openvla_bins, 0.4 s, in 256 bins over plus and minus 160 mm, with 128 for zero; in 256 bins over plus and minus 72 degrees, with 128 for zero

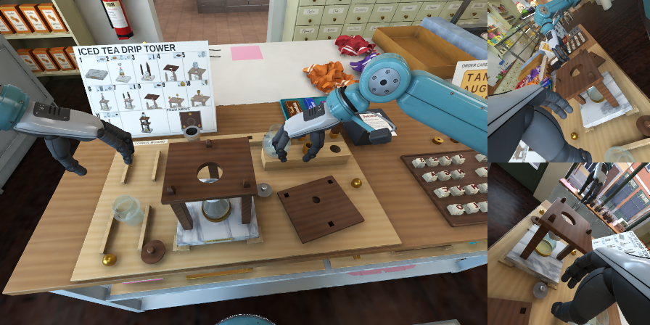R 119 -15 499, 0 63 78, -99 -12 10, 35, tips 15 22 124, 24 72 126, 7 72 126. L -269 0 414, 1 62 78, -91 33 -25, 67, tips 15 -6 125, 24 -88 125, 6 -88 126. Base. Camera 1320, 0 -63 -78

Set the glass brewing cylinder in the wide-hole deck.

128 128 128 128 128 128 93 128 128 128 128 128 128 128 128 128 113 158 156 128 147 152 178 128 128 128 128 128 128 128 128 128 128 128 128
